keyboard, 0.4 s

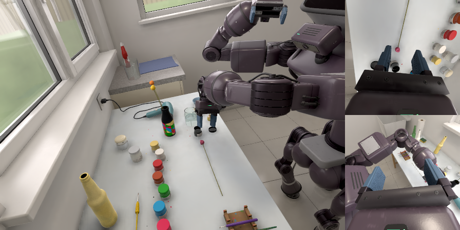R 330 139 812, -33 28 -90, -94 -18 29, 94. L 62 519 733, -18 92 -35, -94 -26 -20, 50. Camera 648, -9 52 85, 99 17 0

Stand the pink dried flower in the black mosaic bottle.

L> a1 f17 s11 k3 e2 l3
